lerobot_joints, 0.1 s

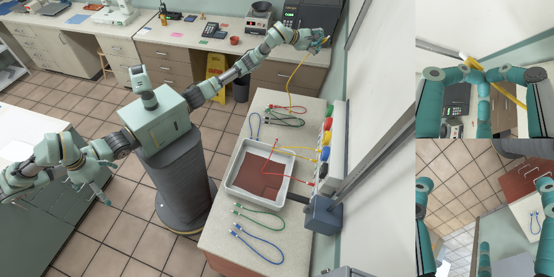R joints 166 69 -110 123 -107 159 118, 218 -344 441, 0 0 -100, 57 82 0, 142, tips 0 -82 147, 71 41 147, -71 41 147. L joints 129 84 -75 97 82 -132 150, 349 743 556, 41 82 -39, 72 -55 -42, 3, tips 0 10 133, 8 -5 130, -7 -6 134. Torso joints 434. Base. Camera 768 -232 1132, -50 35 -79, 65 76 -8
{"right_j1.pos": 166.0, "right_j2.pos": 68.7, "right_j3.pos": -110.2, "right_j4.pos": 122.7, "right_j5.pos": -107.0, "right_j6.pos": 159.0, "right_j7.pos": 117.6, "right_grip.pos": 100, "right_thumb_x.pos": 0.0, "right_thumb_y.pos": -81.8, "right_thumb_z.pos": 146.7, "right_index_x.pos": 70.7, "right_index_y.pos": 40.8, "right_index_z.pos": 146.7, "right_middle_x.pos": -70.7, "right_middle_y.pos": 40.8, "right_middle_z.pos": 146.7, "left_j1.pos": 129.2, "left_j2.pos": 84.4, "left_j3.pos": -75.4, "left_j4.pos": 96.9, "left_j5.pos": 82.0, "left_j6.pos": -131.7, "left_j7.pos": 150.2, "left_grip.pos": 2, "left_thumb_x.pos": 0.0, "left_thumb_y.pos": 10.1, "left_thumb_z.pos": 132.9, "left_index_x.pos": 8.1, "left_index_y.pos": -5.0, "left_index_z.pos": 129.7, "left_middle_x.pos": -6.9, "left_middle_y.pos": -5.5, "left_middle_z.pos": 134.3, "t1.pos": 433.7, "forward.pos": 0.0, "left.pos": 0.0, "turn_left.pos": 0.0}

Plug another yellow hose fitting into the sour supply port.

{"right_j1.pos": 166.0, "right_j2.pos": 68.7, "right_j3.pos": -110.1, "right_j4.pos": 122.7, "right_j5.pos": -107.0, "right_j6.pos": 159.0, "right_j7.pos": 117.7, "right_grip.pos": 100, "right_thumb_x.pos": 0.0, "right_thumb_y.pos": -81.8, "right_thumb_z.pos": 146.7, "right_index_x.pos": 70.7, "right_index_y.pos": 40.8, "right_index_z.pos": 146.8, "right_middle_x.pos": -70.7, "right_middle_y.pos": 40.8, "right_middle_z.pos": 146.8, "left_j1.pos": 129.3, "left_j2.pos": 84.4, "left_j3.pos": -75.4, "left_j4.pos": 96.8, "left_j5.pos": 82.0, "left_j6.pos": -131.7, "left_j7.pos": 150.2, "left_grip.pos": 0, "left_thumb_x.pos": 0.0, "left_thumb_y.pos": 6.2, "left_thumb_z.pos": 130.3, "left_index_x.pos": 8.2, "left_index_y.pos": -5.1, "left_index_z.pos": 130.1, "left_middle_x.pos": 0.1, "left_middle_y.pos": -0.5, "left_middle_z.pos": 128.7, "t1.pos": 433.8, "forward.pos": 0.0, "left.pos": -0.1, "turn_left.pos": 0.0}
